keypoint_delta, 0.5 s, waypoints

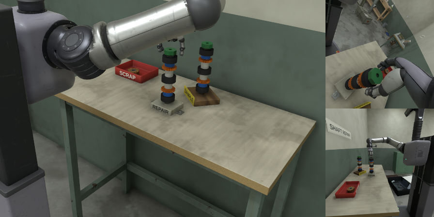R 44 380 1084, 1 100 -1, -88 1 48, 62, tips 12 2 104, 20 76 105, 6 76 105, -8 34 55. Base. Camera 1396, 2 48 87, 100 -4 0

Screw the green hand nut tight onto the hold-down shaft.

R500500499501501585494499422t500499500i500500500m500500500r500500500 B500500500
